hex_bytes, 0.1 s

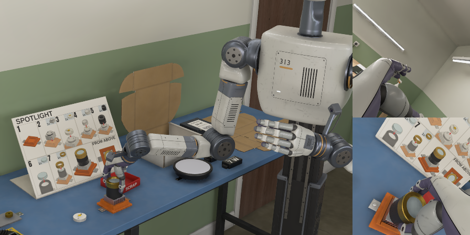R -173 966 1846, 0 100 1, -69 0 73, 50, tips 15 14 124, 23 79 125, 6 78 125, -10 41 58, -22 40 53. L 233 521 1340, -96 -10 24, 19 39 90, 96, tips 15 12 123, 21 -106 124, 4 -106 125, -13 -107 122, -28 -104 102. Base. Camera 1043, 2 35 93, 100 -4 0

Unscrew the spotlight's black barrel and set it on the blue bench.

7FF8047FF7F47FF581A09800800800800800800800800800800800800800800800800800800800800800000800800800800800800800800800800800800800800800800800800
